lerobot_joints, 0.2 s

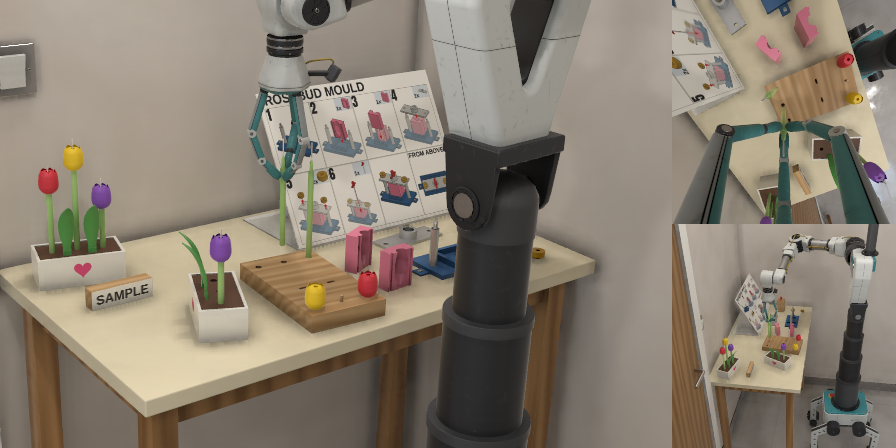R joints 85 34 -104 110 79 -76 -40, 526 -82 194, 0 -1 -100, -48 88 -1, 5, tips 0 -9 198, 7 5 198, -7 4 198. Torso joints 532. Camera -847 1065 785, 69 -64 -36, -67 -74 4
{"j1.pos": 84.5, "j2.pos": 33.7, "j3.pos": -104.2, "j4.pos": 109.9, "j5.pos": 79.0, "j6.pos": -76.2, "j7.pos": -40.3, "grip.pos": 3, "thumb_x.pos": 0.0, "thumb_y.pos": -9.4, "thumb_z.pos": 198.1, "index_x.pos": 6.9, "index_y.pos": 4.5, "index_z.pos": 198.4, "middle_x.pos": -7.2, "middle_y.pos": 4.2, "middle_z.pos": 198.4, "t1.pos": 531.5}

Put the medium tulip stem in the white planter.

{"j1.pos": 85.8, "j2.pos": 28.3, "j3.pos": -102.9, "j4.pos": 109.5, "j5.pos": 81.0, "j6.pos": -78.1, "j7.pos": -25.3, "grip.pos": 0, "thumb_x.pos": 0.0, "thumb_y.pos": 2.0, "thumb_z.pos": 194.0, "index_x.pos": -8.0, "index_y.pos": -4.0, "index_z.pos": 192.1, "middle_x.pos": 8.4, "middle_y.pos": -4.3, "middle_z.pos": 191.9, "t1.pos": 529.9}
